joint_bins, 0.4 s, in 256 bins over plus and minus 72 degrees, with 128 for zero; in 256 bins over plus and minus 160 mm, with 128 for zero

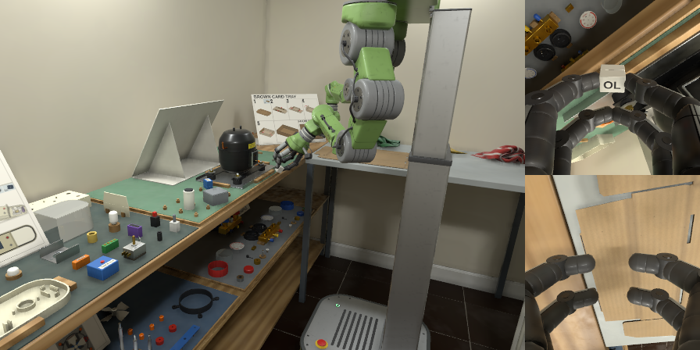R joints 58 18 62 12 143 116 -89, 367 -638 880, 0 4 -100, -99 12 0, 28, tips 18 -22 130, 18 22 130, -18 22 131, -18 -22 131. L joints -56 -36 59 81 115 100 77, 410 -45 875, 64 5 -77, 44 80 41, 18, tips 18 16 146, 18 -17 146, -18 -5 142, -18 5 141. Torso joints 720. Base. Camera -99 1232 1248, 40 -87 -29, -91 -42 2

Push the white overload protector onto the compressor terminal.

128 128 128 128 128 128 128 57 128 128 128 128 128 128 128 128 128 128 128 128 117 116 128 126 108 109 86 5 128 128 128 128 128 128 128 128 128 128 128 128 128 128 128 128
